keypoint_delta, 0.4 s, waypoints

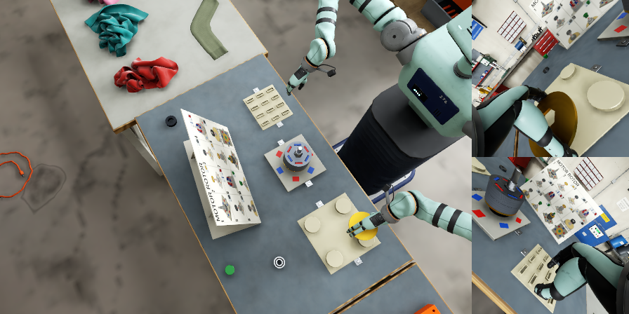R 187 1156 693, 0 100 0, -86 0 -50, 22, tips 13 15 104, 12 64 106, 5 36 62. L 400 1218 175, -7 100 -4, 86 8 50, 81, tips 13 15 100, 18 -92 102, 3 -90 105. Base. Camera 1279, -4 94 34, 100 4 0

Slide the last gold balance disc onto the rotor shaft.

R499501501505500501497500497t500500500i500500500m500500500 L444455569495500498503501501t499495501i499509503m500507501 B500500500
